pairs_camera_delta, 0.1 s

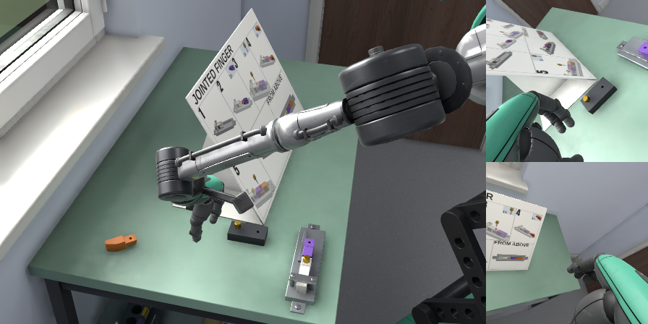R 330 -334 1074, -2 79 61, -58 -50 64, 96, tips 15 -12 123, 21 106 124, 4 106 125, -13 107 122, -28 104 102. L -70 111 1004, -12 76 64, -36 56 -74, 37, tips 15 -21 124, 24 -73 125, 6 -73 125, -10 -40 66, -21 -39 60. Base. Camera 779, 2 -80 -61

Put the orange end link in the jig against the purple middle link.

L: position x=-52 y=-6 z=+6 rotation rx=+0.6 ry=-13.0 rz=-6.4 grip=+1 thumb thumb_x=+0 thumb_y=+0 thumb_z=+0 index index_x=+0 index_y=+0 index_z=+0 middle middle_x=+0 middle_y=+0 middle_z=+0 ring ring_x=+0 ring_y=+0 ring_z=-1 little little_x=+0 little_y=+0 little_z=-1 | base forward=+0 left=+0 turn_left=+0.0
